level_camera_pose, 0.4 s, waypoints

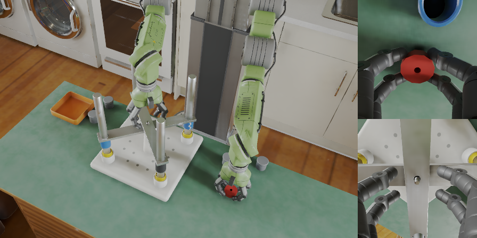R -70 890 814, 0 100 0, 94 0 33, 51, tips 18 -33 146, 18 34 147, -18 34 147, -18 -34 147. L 217 1065 651, 0 100 0, 90 0 -43, 25, tips 19 20 146, 18 -21 146, -18 -19 145, -18 20 145. Base. Camera 1081, 3 74 68, 100 -4 0
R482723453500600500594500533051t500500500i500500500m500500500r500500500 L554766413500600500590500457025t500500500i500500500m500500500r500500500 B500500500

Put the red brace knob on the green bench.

R482727453500600500594500533036t500508500i500492500m500493500r500507500 L554765413500600501590500457033t500507500i500494500m500493500r500506500
